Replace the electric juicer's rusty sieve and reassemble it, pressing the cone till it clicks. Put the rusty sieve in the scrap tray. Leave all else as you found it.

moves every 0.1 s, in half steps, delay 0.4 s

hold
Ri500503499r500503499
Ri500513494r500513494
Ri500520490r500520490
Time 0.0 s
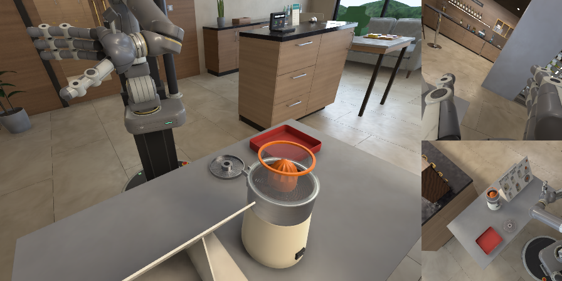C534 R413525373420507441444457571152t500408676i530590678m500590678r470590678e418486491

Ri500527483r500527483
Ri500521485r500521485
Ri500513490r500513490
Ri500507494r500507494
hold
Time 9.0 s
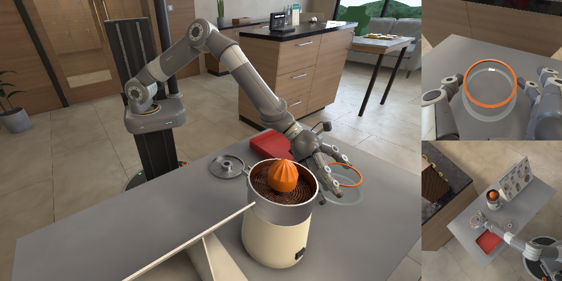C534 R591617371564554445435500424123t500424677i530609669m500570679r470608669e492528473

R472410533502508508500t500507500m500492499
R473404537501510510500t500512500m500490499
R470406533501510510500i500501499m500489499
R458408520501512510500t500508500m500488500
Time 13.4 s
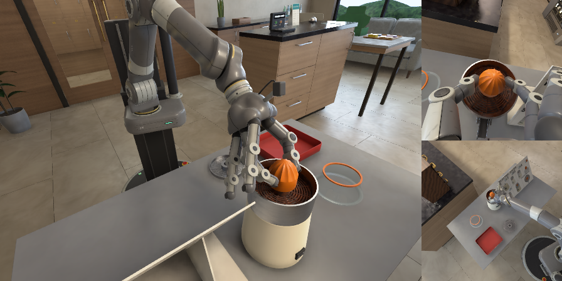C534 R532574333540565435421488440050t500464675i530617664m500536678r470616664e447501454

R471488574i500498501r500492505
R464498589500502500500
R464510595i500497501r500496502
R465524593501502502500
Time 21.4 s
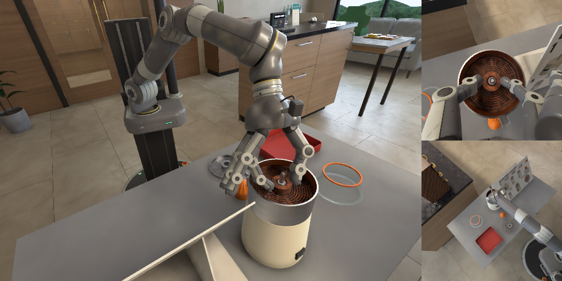C534 R533579333511584447402500480036t500469675i530614665m500528678r470614666e471516452

R509454533501492502500i500492504
R518452557503486503500i500493503r500497501
R526468580504480505500i500494503
R529492590505476505500r500499500
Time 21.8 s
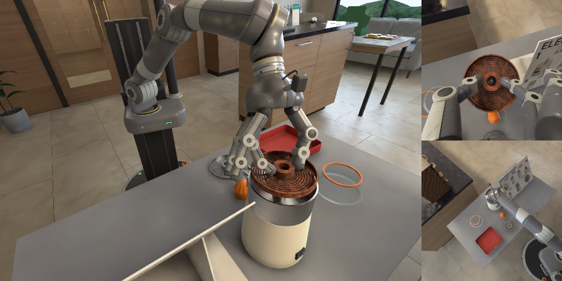C534 R533567334511584447402500479036t500469676i530604672m500528678r470604672e469514452

R532516595506474507500i500498501r500496501
R531534591506474507500
R533544589506472507500
R532548587506470507500
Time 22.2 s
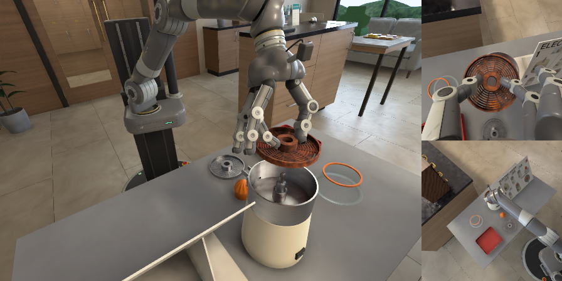C534 R537560348516585450406498467036t500469676i530596676m500528678r470599674e465507461

R532550585506470507500
R533552584508470506500
R535552582508472506500
R533552582506472507500
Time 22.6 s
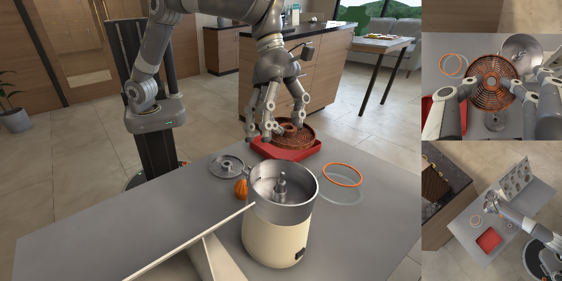C534 R545568368521588458415495447036t500469676i530594676m500528678r470595676e461501470

R533554582506472507500
R533552584505474505500
R535550584505476505500
R535550584505478505500
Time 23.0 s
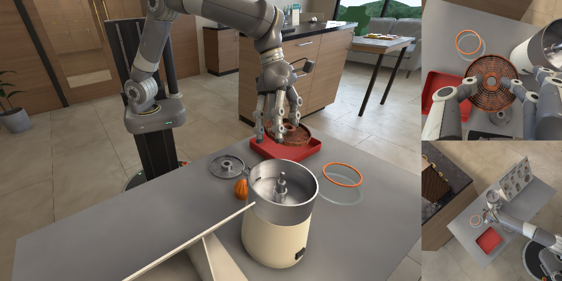C534 R553580387525591467429494429036t500469676i530594676m500528678r470595676e461500473

R535550584505478505500
R534548586504480505500
R534546586503484503500
R536544586504486501500
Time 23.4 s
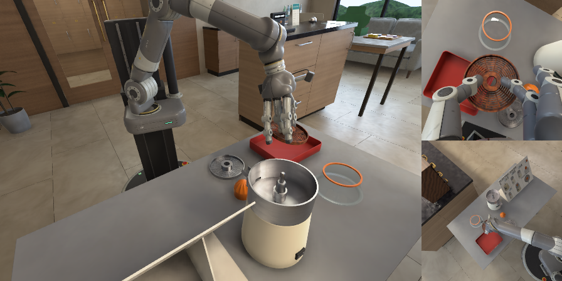C534 R561591406527593476445494417036t500469676i530594676m500528678r470595676e463501476

R532542578502488501500
R526538565502490501500
R519532545502494501500
R507526519
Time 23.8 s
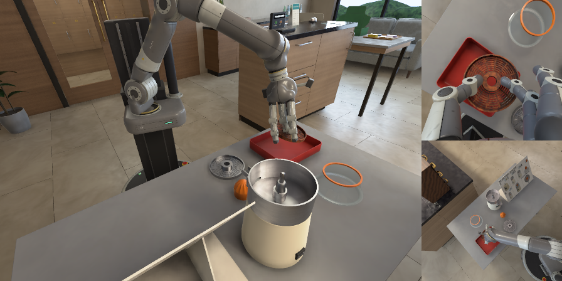C534 R569602425527595482458495410036t500469676i530594676m500528678r470595676e467503479

R502514506
hold
hold
R500498500
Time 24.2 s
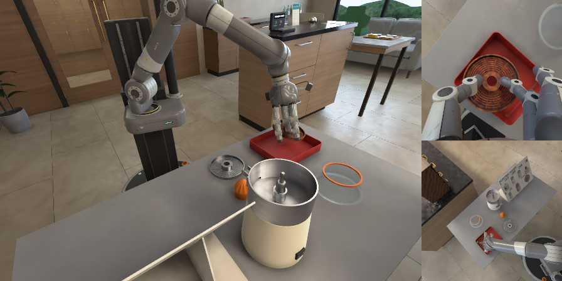C534 R574611438527595485463495407036t500469676i530594676m500528678r470595676e471505481

hold
hold
R500498500
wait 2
R498512494
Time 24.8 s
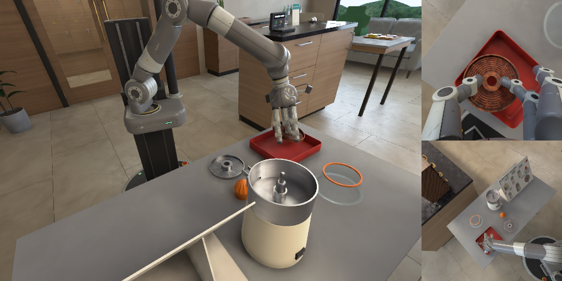C534 R574612438527595485463496407036t500469676i530594676m500528678r470595676e472505481

R497526490
R496534493500498500500
R497532497
R498526499
R500524500
R500524500
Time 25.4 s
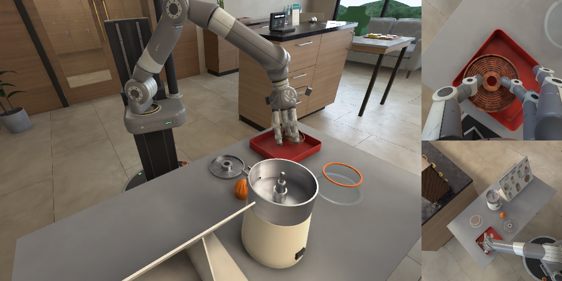C534 R574616437527595485463496407036t500469676i530594676m500528678r470595676e473507480

R500522500t500511497m500483495
R499514498t500504499m500494499
Rt500499500m500501500
R498502501t500497500m500502500
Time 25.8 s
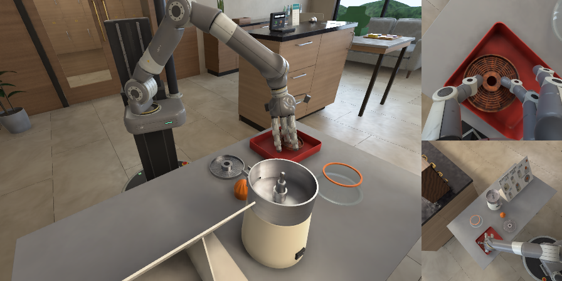C534 R574622437527595485464496407036t500469676i530594676m500528678r470595676e475508479

Rt500496500m500503499
Rt500495500m500503499
Rt500492500i500515492m500506500r500513493
Rt500491500i500520489r500520489
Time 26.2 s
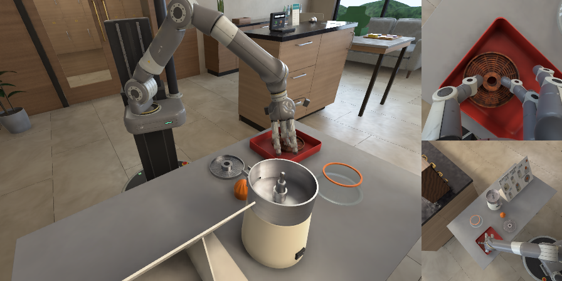C534 R574624436527595485464496407039t500468676i530594676m500531678r470595676e476509479

Rt500492501i500520488r500517490
R500498500t500494500i500515489r500516489
R500480500i500511492
R499460498t500499500i500507494r500508494
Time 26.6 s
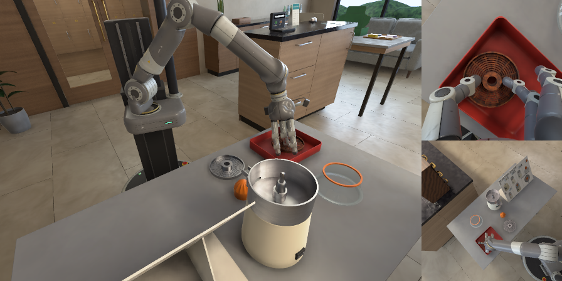C534 R573624437527595485464496407051t500462675i530607670m500536678r470606670e476509479

R495456497t500502500r500504496
R488464493500502500500t500503500i500502498
R466472482499504498500
R441474473497506497500
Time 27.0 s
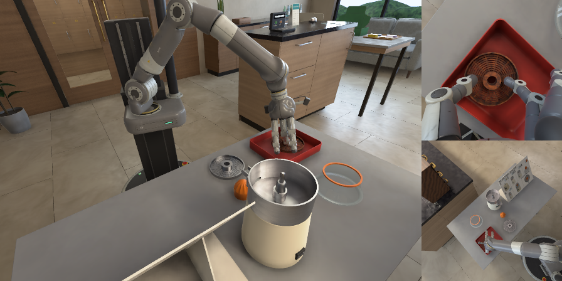C534 R573620436527595485464496407057t500457676i530622659m500537678r470622659e474507480

R422474465497510497500r500501500
R416474465499514496500r500501500
R413476462498518494500
R412478460496520493500
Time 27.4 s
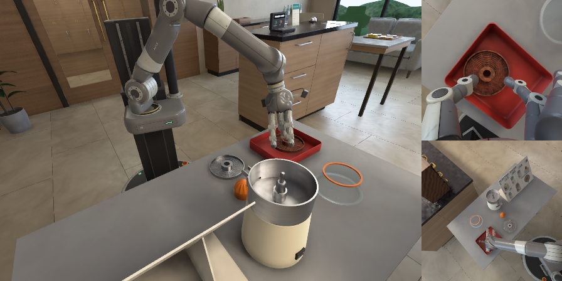C534 R566613433528594483461495408055t500459676i530624657m500537678r470624657e466502480

R413494462494524493500
R413510462493526491500
R415522461495528491500
R415526461495530491500
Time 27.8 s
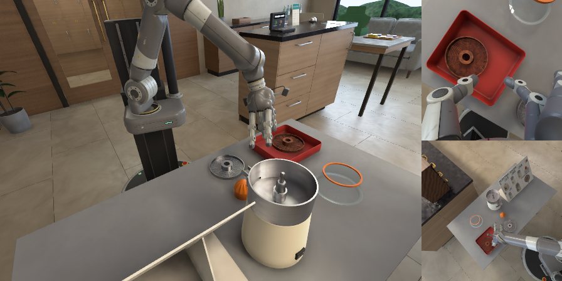C534 R547608424531593478450496414054t500460676i530624657m500537678r470625657e451494482

R417526461493530489500
R417526463493530489500
R425524467493526491500
R436520472496520495500
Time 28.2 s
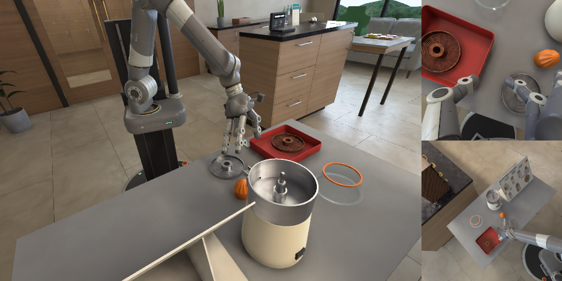C534 R527612415532589468432497427054t500460676i530624657m500537678r470625657e442490485

R459520480497512497500
R478520487
R493514496
hold
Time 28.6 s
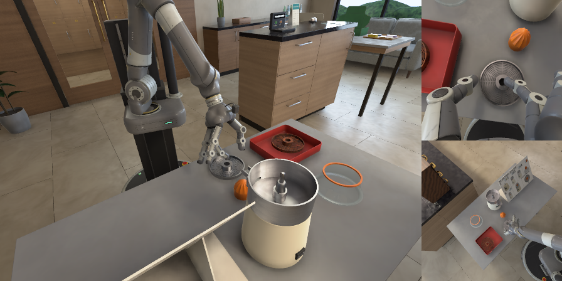C534 R511617408531585458419500441054t500460676i530624657m500537678r470625657e438489487

hold
hold
R498506494
R497514490500502500500
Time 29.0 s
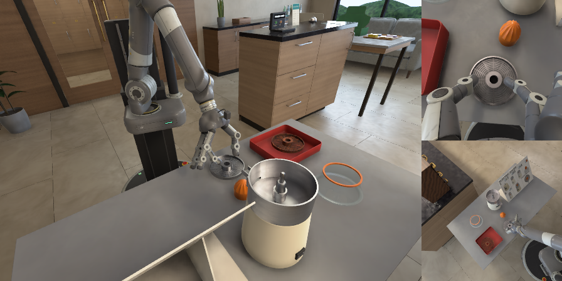C534 R508620406531585457418500443054t500460676i530624657m500537678r470625657e440490486

R500518492
R501518496
R499516496
R499514498t500504500m500496500
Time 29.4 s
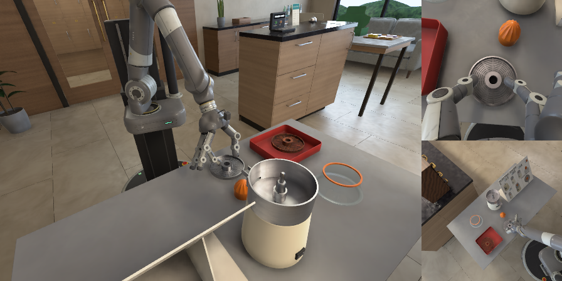C534 R508621405530585456418500443054t500460676i530624657m500537678r470625657e442490486

R500510500t500512500m500488500
R500506500
Rt500512500m500489500
Rt500501500i500500501m500497499
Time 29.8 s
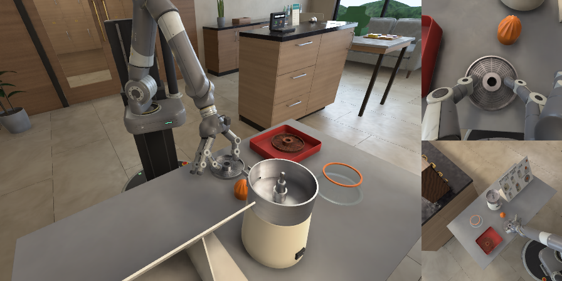C534 R508625405530585456417500443053t500460676i530624657m500536678r470625657e445491484

Rt500505498i500495504m500488496r500496503
Rt500511496i500493506m500480493r500492506
Rt500513495i500492506m500480492r500493506
Rt500515495i500492506m500478492r500492506
R500486500i500492506m500478493r500492506
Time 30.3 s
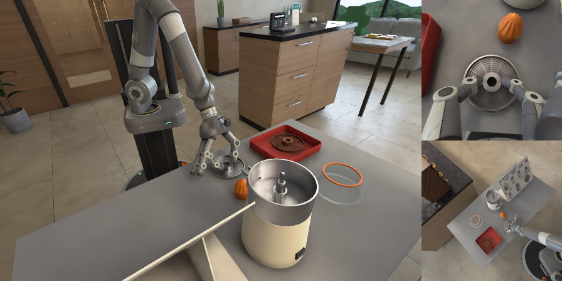C534 R508625405530585456418500443037t500468676i530624657m500529678r470625657e446492484

R500464500500502500500i500492505r500492506
R504440491500504500500i500492505r500492505
R508422477500508500500i500492505r500492505
R515412465501510502500i500492505
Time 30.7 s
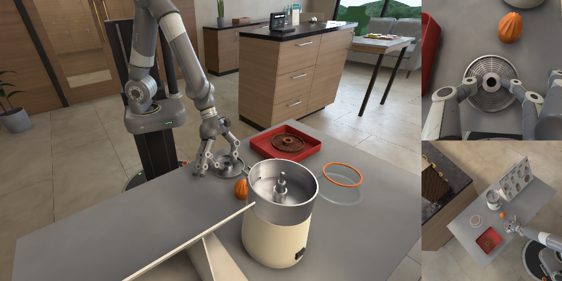C534 R508625405530585456417500444035t500469675i530614665m500527677r470615665e445491484

R521410455501512502500i500492504r500494503
R526412449500514500500i500492504
R527414449500514500500i500494503r500496502
R527416447498514501500r500495502
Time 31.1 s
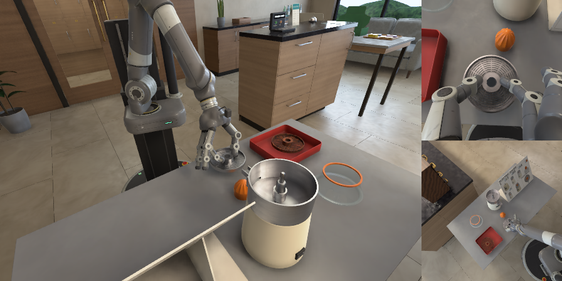C534 R509611401528585455415500447035t500469675i530605671m500527678r470605672e436489487

R526418445498514501500
R527420441500514500500
R526424437500514500500r500498501
R528430430498512499500
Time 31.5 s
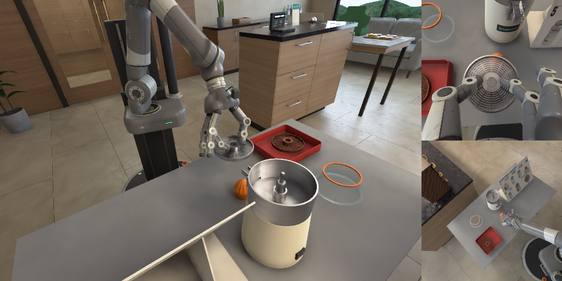C534 R514591390523585453410500456035t500469675i530596676m500527678r470600674e437489486

R529436424498510499500
R527448416500510500500
R528458412500510500500
R528470405498510499500
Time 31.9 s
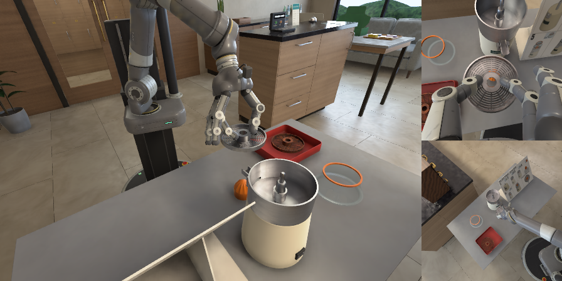C534 R520574376518585451406500466035t500469675i530595676m500527678r470595676e446492482

R527482403498508499500
R525496404498506499500
R522510407498504499500
R517518427
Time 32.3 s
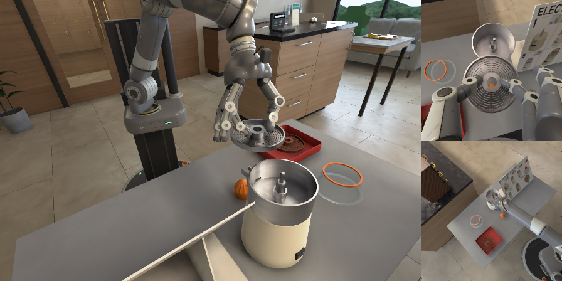C534 R526563358513585450403500474035t500469675i530595676m500527678r470595676e460501470

R510524454498502499500
R504526478
R502528493
R499524498
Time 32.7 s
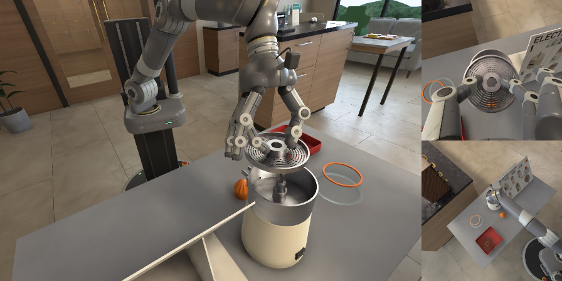C534 R531564337511586449402499479035t500469675i530595676m500527678r470595676e470515453

R501510502
hold
hold
hold
